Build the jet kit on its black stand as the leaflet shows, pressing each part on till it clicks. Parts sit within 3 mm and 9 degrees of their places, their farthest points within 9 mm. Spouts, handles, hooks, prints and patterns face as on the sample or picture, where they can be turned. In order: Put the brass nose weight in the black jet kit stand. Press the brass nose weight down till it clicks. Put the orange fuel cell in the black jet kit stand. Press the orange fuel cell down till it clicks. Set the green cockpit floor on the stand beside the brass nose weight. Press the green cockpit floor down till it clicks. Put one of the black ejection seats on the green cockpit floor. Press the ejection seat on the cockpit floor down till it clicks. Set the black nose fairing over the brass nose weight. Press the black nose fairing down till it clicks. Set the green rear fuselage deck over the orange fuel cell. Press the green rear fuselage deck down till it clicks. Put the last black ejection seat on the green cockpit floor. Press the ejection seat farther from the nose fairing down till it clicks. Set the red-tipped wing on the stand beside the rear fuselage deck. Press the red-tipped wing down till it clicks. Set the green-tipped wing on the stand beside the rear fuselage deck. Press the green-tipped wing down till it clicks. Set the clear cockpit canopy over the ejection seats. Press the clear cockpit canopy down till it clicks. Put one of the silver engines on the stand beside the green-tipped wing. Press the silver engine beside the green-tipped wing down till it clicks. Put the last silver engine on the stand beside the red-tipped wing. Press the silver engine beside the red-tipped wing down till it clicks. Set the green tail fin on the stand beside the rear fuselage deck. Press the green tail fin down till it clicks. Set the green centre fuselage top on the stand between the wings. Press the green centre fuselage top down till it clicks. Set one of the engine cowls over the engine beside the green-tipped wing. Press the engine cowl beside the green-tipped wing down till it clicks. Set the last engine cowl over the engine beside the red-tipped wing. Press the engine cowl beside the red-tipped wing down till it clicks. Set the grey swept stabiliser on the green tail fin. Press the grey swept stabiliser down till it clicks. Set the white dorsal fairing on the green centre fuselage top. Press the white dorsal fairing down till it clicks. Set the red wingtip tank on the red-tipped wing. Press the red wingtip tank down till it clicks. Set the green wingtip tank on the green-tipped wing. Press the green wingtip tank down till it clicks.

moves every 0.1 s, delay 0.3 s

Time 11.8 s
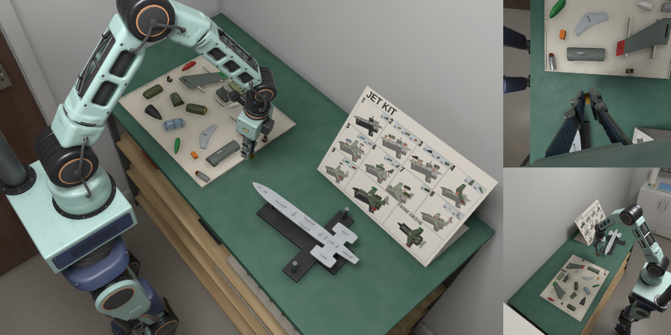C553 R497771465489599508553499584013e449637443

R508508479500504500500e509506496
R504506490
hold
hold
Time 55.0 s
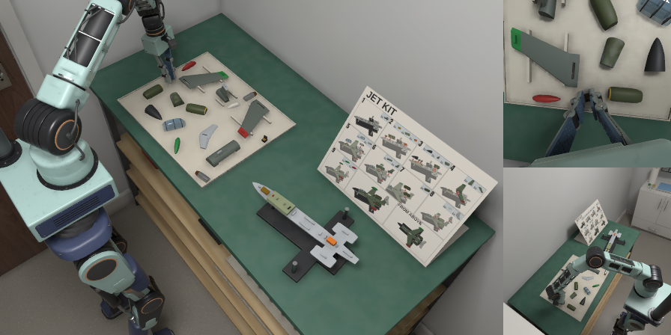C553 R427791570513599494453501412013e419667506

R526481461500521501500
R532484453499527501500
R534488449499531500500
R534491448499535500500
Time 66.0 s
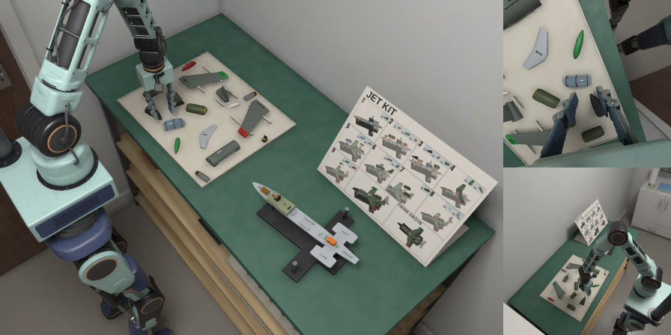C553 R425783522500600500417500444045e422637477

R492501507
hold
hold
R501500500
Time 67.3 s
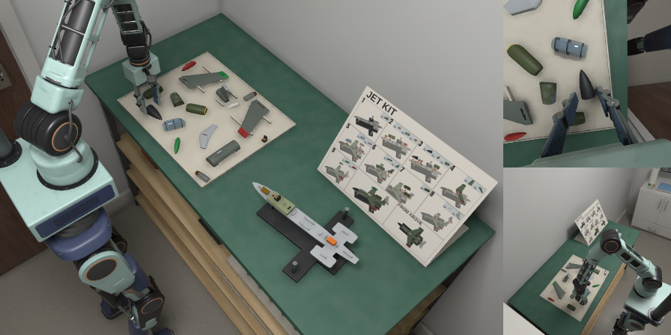C553 R415789532500600500431500427045e418644488

R500501500
hold
hold
hold
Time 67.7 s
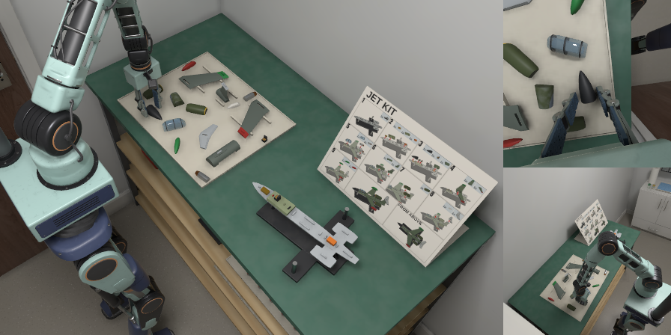C553 R415792533500600500430500428045e418646491

R500500500500500500488
hold
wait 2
R500498500
R500496500
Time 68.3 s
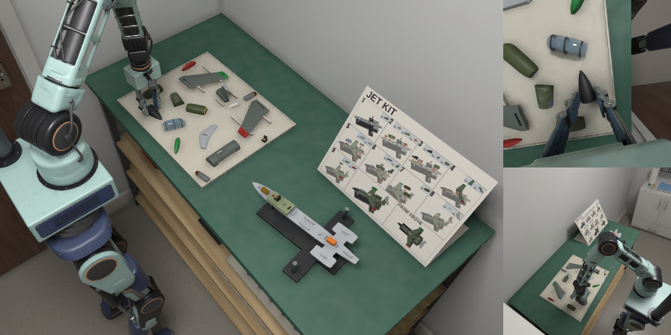C553 R415792533500600500430500428036e418646491

R501491499500501500500
R501484499500502500500
R508476492500508500500
R520469481500517500500
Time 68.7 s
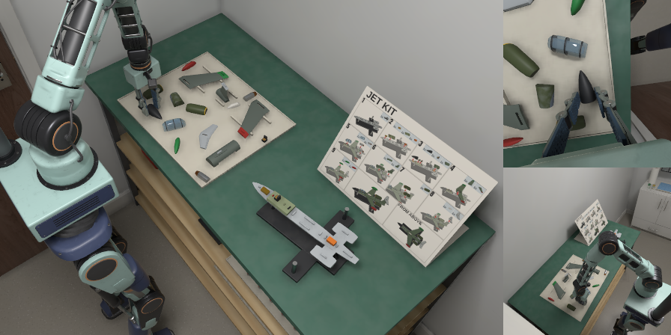C553 R415791532500600500430500428036e418645490

R531469470500526501500
R539476462499533501500
R543483458499537500500
R542488459500539500500
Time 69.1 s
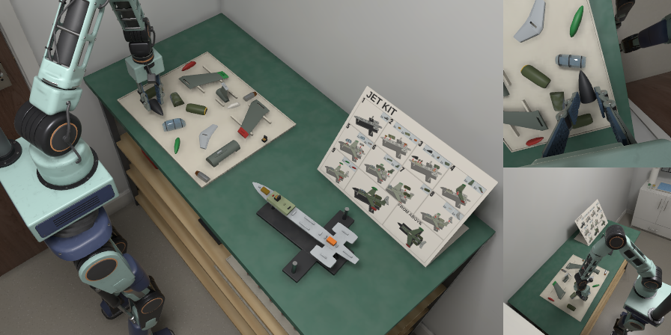C553 R421780527501600501418501442036e418638482

R540492461500539500500
R538494463499539500500
R537496465499539500500
R535496466499538500500
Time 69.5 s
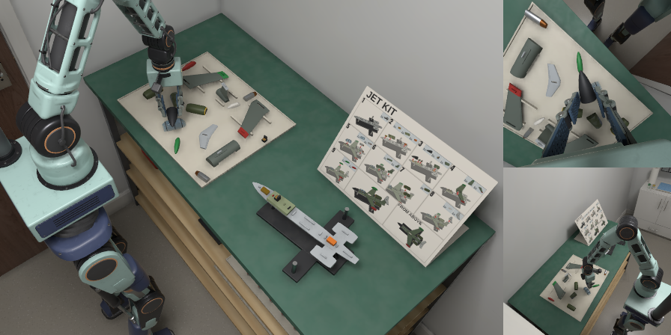C553 R439773509500600501400500495036e420630467

R535497466499539500500
R536498466499539499500
R535499467499538499500
R534499466499538500500
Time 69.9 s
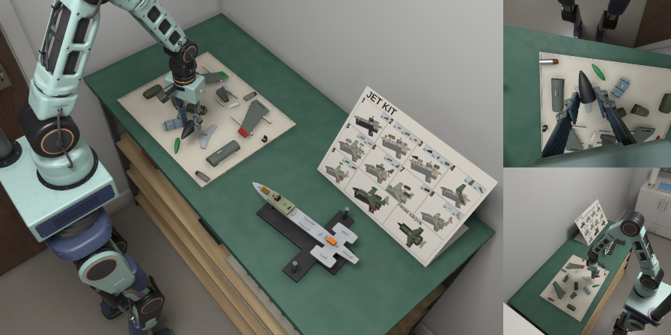C553 R455771493499600500415499552036e422628460

R536499465500539500500
R537499465500539499500
R538499463499539499500
R538499462499539500500
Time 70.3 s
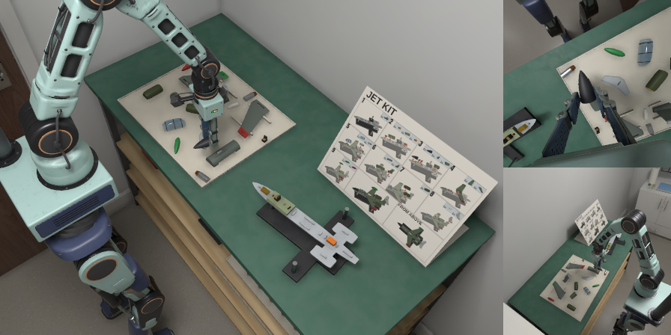C553 R470770479499600500458500591036e425629456

R541500460500539500500
R545501457500538499500
R544503457499534499500
R540504461499529500500
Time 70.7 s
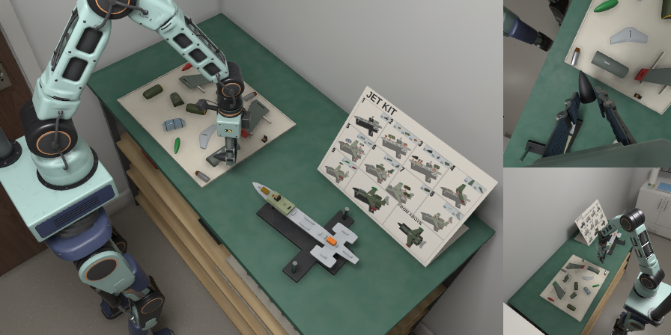C553 R487770463499600500517500599036e432632454

R532506469500521500500
R522508478500513499500e516513491
R511507488499507499500e509507494
R504503496e503502499
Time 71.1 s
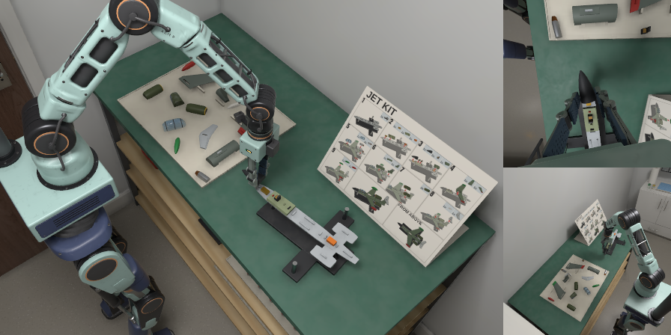C553 R505771445499600500561500579036e442639451

hold
R500500501500499499500
hold
hold
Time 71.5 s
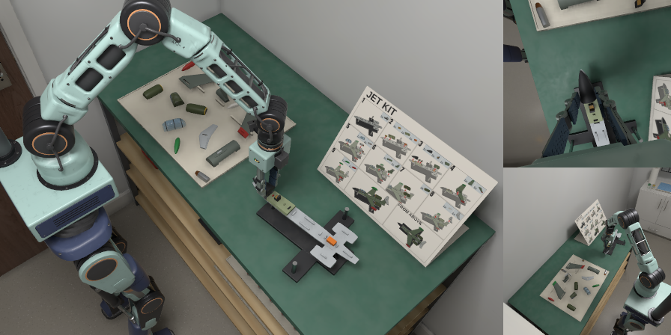C553 R509773440499600500569500573036e448643448

R500503500
R500507500500499500500
R500510500
R500510500
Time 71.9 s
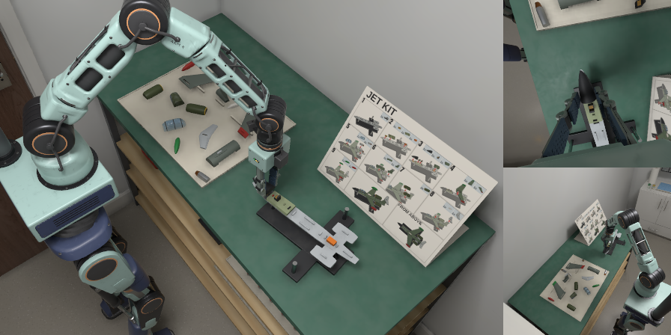C553 R509773441500600500568500573036e447643448

R500507500
R500504500
hold
hold
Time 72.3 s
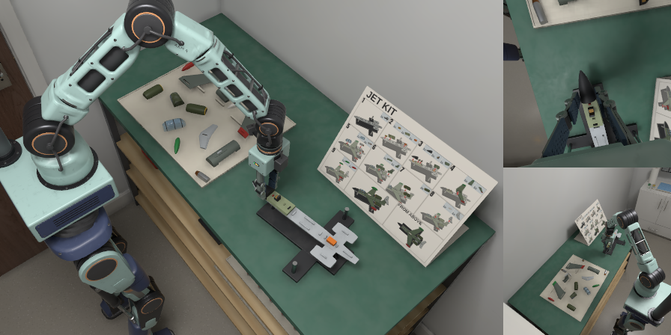C553 R509777441500600500567500574036e449645448

hold
R500500500500500500507
hold
hold
hold
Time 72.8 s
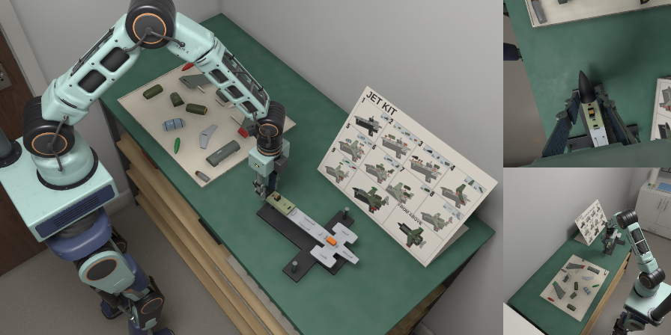C553 R509778441500600500567500574036e450645448

R500498500
R500496500
R500491500
R500484500
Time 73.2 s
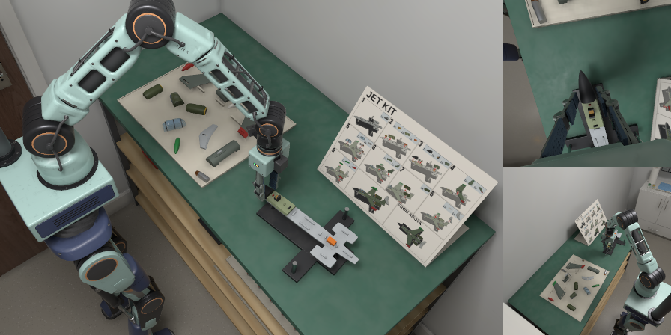C553 R509778441500600500567500574043e450645448

R495482503
R487487507
R484496510
R486505509
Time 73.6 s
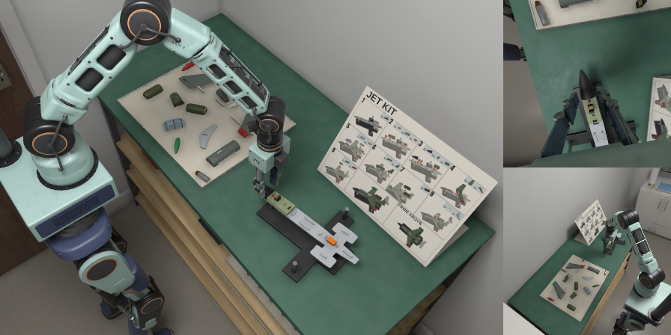C553 R509773441500600500567500574043e448643448

R491509506
R497505502
hold
hold
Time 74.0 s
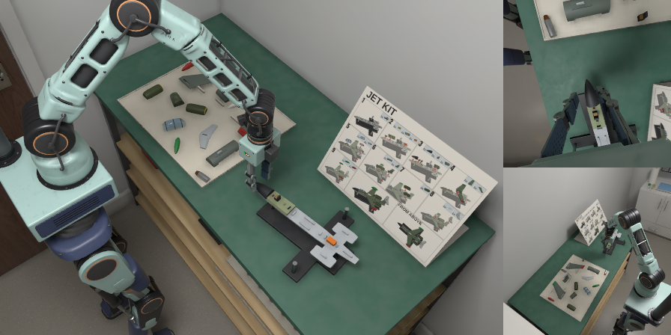C553 R503772445500600500567500574043e443639450

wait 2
R500501500500500500460
R499502500500500500460
R499503500500500500460
R500503500500500500464
R500502500
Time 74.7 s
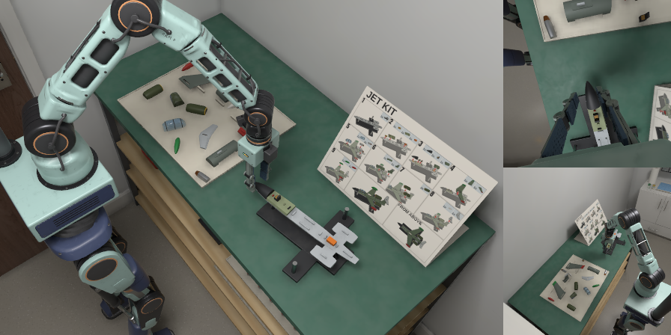C553 R503773445500600500567500574043e443640450

R500503500
R500506500
R500509500
R500510500
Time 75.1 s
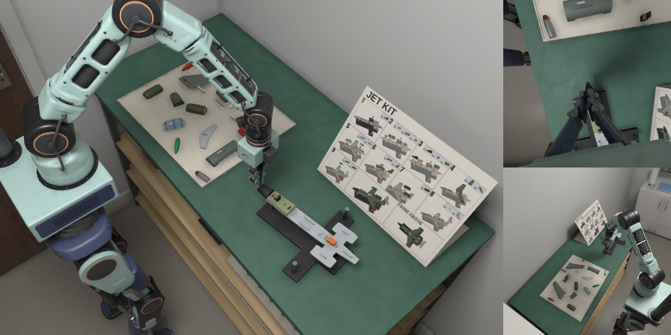C553 R502774445500600500567500574000e444640450

R500514499
R500516499
R501518500
R501519500
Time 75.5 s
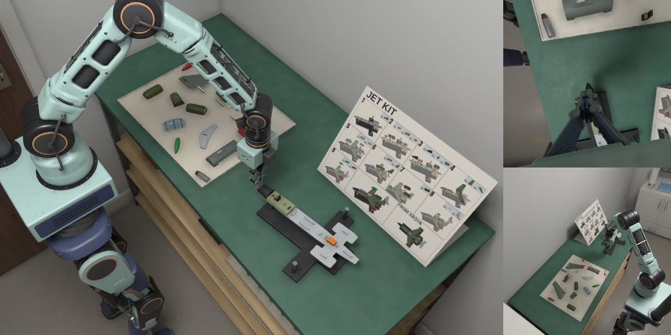C553 R502776445501600500567499574000e445641450

R501518500
R501512500
R501507500
R501503500
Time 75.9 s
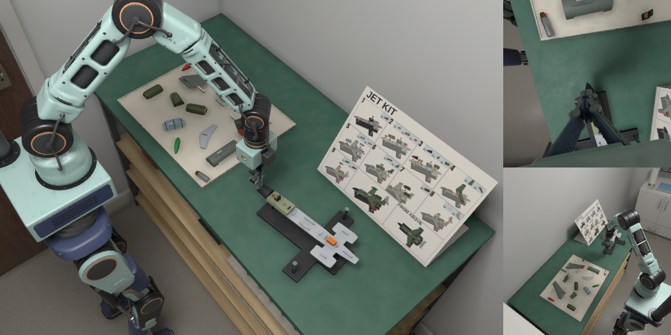C553 R502776445502600500567498574000e445641450

R501501500
R501500500
hold
hold
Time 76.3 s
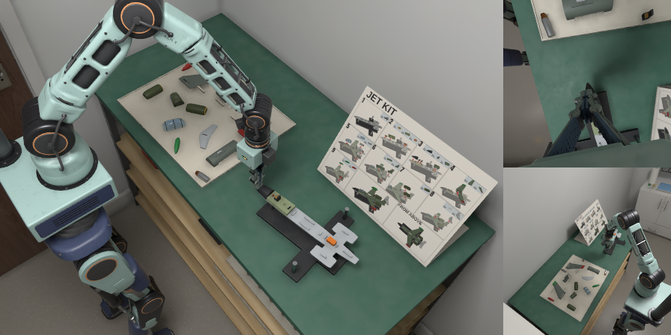C553 R502776445501600500567499574000e445641451

R501498499500500500540
R500494501500500500540
R495491507500497500540
R489491516500492500540
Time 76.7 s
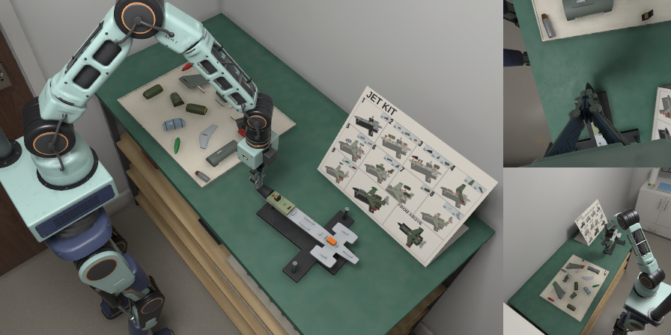C553 R502776445500600500567500574000e445641450

R479494531500483500500
R471499543500474500500
R467502549500467500500
R467504548500464501500
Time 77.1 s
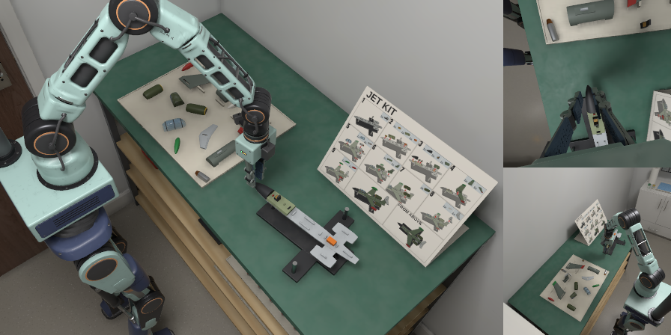C553 R500772448500600500563500577030e442638451

R469506546500463501500
R472506542500463500500
R472506541501462500500
R473505539501464501500
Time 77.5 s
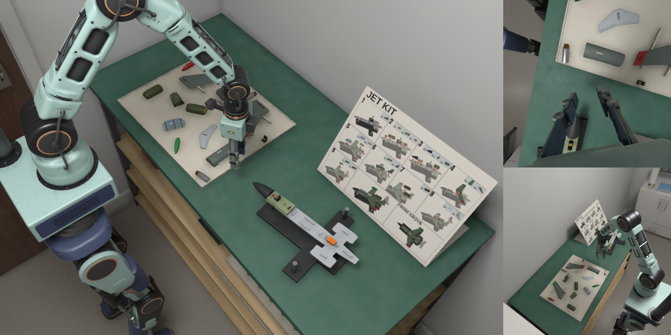C553 R487773468500600500521500598045e434634456

R474506539500463501500
R476506537500463500500
R475506537501464500500
R474506537501464501500
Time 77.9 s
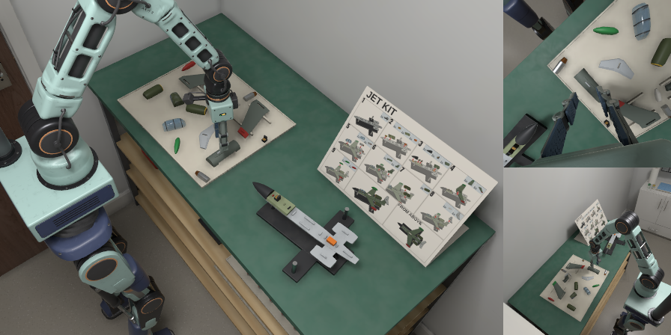C553 R474775486500600500466500594045e431634461

R474506538500463501500
R474506540500463500500
R472507541500463500500
R471507543501463500500
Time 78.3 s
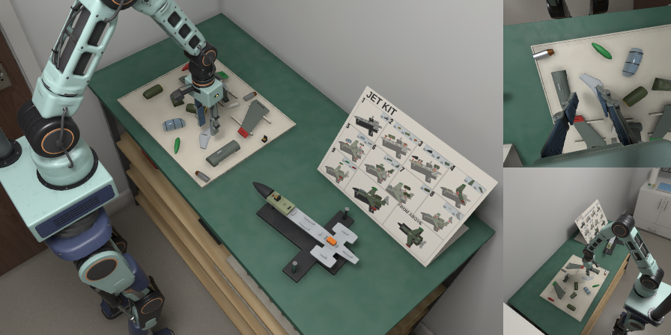C553 R464778502500600500421500561045e430636467

R469508545501463500500
R468508547501464500500
R469507545500469500500
R473506540500476500500
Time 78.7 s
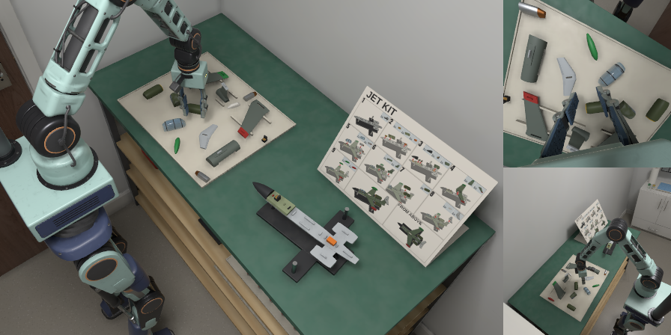C553 R452781520500600500400500509045e429640475

R480505529501485501500
R487504519501491501500
R494501509501496500500
hold
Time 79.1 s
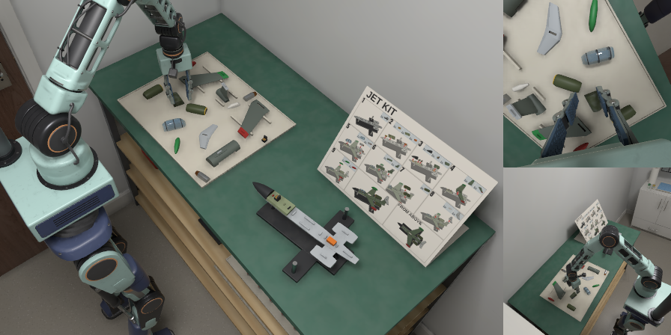C553 R439784539501600499407500463045e427646485

R500500500
hold
hold
hold
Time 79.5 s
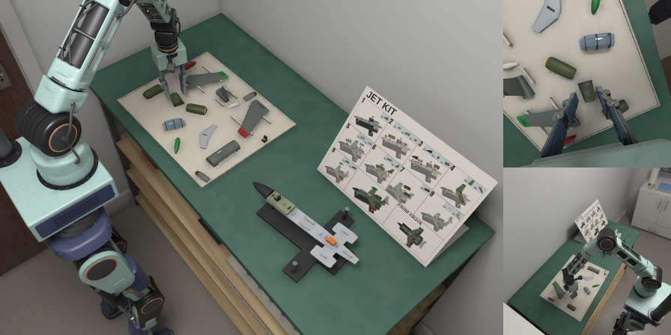C553 R435785544500600500411500455045e427649488

R501505500
R501511500
R500515500
R500515500
R500512500
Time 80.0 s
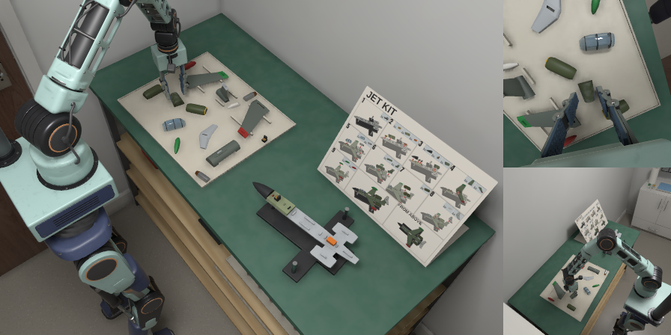C553 R435785544500600500411500455045e427649488

R500507500
hold
hold
hold
